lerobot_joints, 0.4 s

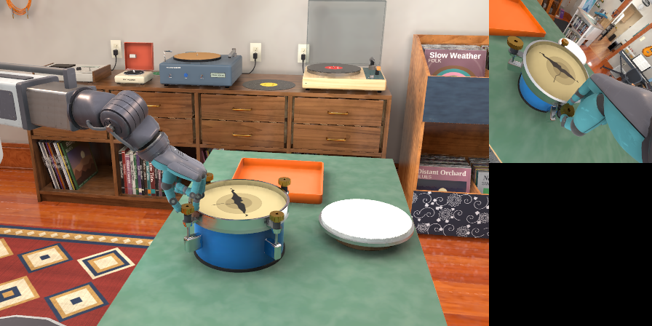R joints 43 91 94 24 -63 -45, 576 -391 141, -1 -1 -100, 100 -8 -1, 5, tips 15 29 122, 15 65 123, 7 32 76, -8 29 70, -16 31 59. Torso joints 609. Base. Camera 444 -1351 592, 24 91 -35, 97 -25 0
{"j1.pos": 43.5, "j2.pos": 91.1, "j3.pos": 93.8, "j4.pos": 24.4, "j5.pos": -63.1, "j6.pos": -44.8, "grip.pos": 5, "thumb_x.pos": 15.2, "thumb_y.pos": 29.1, "thumb_z.pos": 121.7, "index_x.pos": 15.4, "index_y.pos": 64.7, "index_z.pos": 122.6, "middle_x.pos": 6.8, "middle_y.pos": 32.4, "middle_z.pos": 76.4, "ring_x.pos": -8.4, "ring_y.pos": 28.9, "ring_z.pos": 69.6, "little_x.pos": -16.1, "little_y.pos": 30.6, "little_z.pos": 59.3, "t1.pos": 608.7, "forward.pos": 0.0, "left.pos": 0.0, "turn_left.pos": 0.0}

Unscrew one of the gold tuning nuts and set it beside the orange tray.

{"j1.pos": 46.3, "j2.pos": 91.2, "j3.pos": 153.7, "j4.pos": 36.2, "j5.pos": -82.6, "j6.pos": -78.1, "grip.pos": 0, "thumb_x.pos": 16.2, "thumb_y.pos": 44.4, "thumb_z.pos": 116.5, "index_x.pos": 17.1, "index_y.pos": 52.1, "index_z.pos": 119.8, "middle_x.pos": 6.8, "middle_y.pos": 31.6, "middle_z.pos": 71.2, "ring_x.pos": -8.3, "ring_y.pos": 28.5, "ring_z.pos": 64.6, "little_x.pos": -16.1, "little_y.pos": 30.6, "little_z.pos": 57.4, "t1.pos": 608.9, "forward.pos": 0.0, "left.pos": 0.1, "turn_left.pos": 0.0}
